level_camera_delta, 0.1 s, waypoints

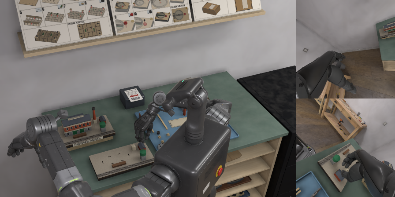R -3 1351 1454, -4 100 -5, -71 -7 -70, 13, tips 15 33 124, 24 61 125, 6 61 125, -10 40 66, -21 39 60. L -373 953 931, 0 100 0, 83 0 -56, 96, tips 15 12 123, 21 -106 124, 4 -106 125, -13 -107 122, -28 -104 102. Base. Camera 1454, 1 60 80, 100 -1 0

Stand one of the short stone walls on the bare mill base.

R557502544500557500501t500499500i500500500m500500500r500500500l500500500 L501500500500500500500 B500500500
